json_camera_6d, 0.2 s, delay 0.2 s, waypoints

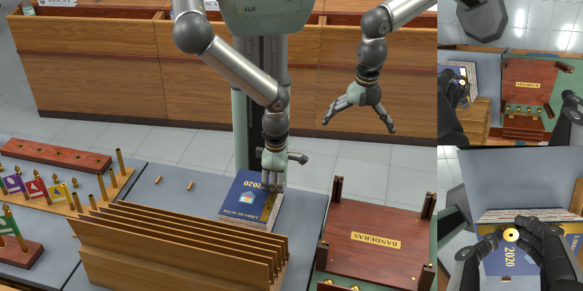R 173 118 1523, 7 79 62, -29 61 -74, 22, tips 0 -19 145, 23 16 147, 0 20 147, -23 17 146. L 398 -58 1421, 2 77 64, 94 20 -28, 126, tips 0 93 134, 23 -90 136, 0 -91 136, -23 -91 135. Base. Camera 1165, -6 -78 -62
{"right": {"position": [0.173, 0.118, 1.523], "rotation": [0.956, 0.127, -0.265, -0.286, 0.606, -0.742], "gripper": 0.022, "thumb": [0.000, -0.019, 0.145], "index": [0.023, 0.016, 0.147], "middle": [0.000, 0.020, 0.147], "ring": [-0.023, 0.017, 0.146]}, "left": {"position": [0.398, -0.058, 1.421], "rotation": [0.343, -0.607, 0.717, 0.939, 0.202, -0.279], "gripper": 0.126, "thumb": [0.000, 0.093, 0.134], "index": [0.023, -0.090, 0.136], "middle": [0.000, -0.091, 0.136], "ring": [-0.023, -0.091, 0.135]}, "base": [0.000, 0.000, 0.000]}

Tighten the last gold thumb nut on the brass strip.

{"right": {"position": [0.173, 0.118, 1.523], "rotation": [0.889, 0.236, -0.392, -0.453, 0.568, -0.687], "gripper": 0.004, "thumb": [0.000, 0.002, 0.135], "index": [0.023, 0.006, 0.143], "middle": [0.000, 0.003, 0.141], "ring": [-0.023, 0.006, 0.142]}, "left": {"position": [0.398, -0.058, 1.421], "rotation": [0.335, -0.618, 0.711, 0.942, 0.194, -0.275], "gripper": 0.126, "thumb": [0.000, 0.093, 0.134], "index": [0.023, -0.090, 0.136], "middle": [0.000, -0.090, 0.136], "ring": [-0.023, -0.090, 0.136]}, "base": [0.000, 0.000, 0.000]}
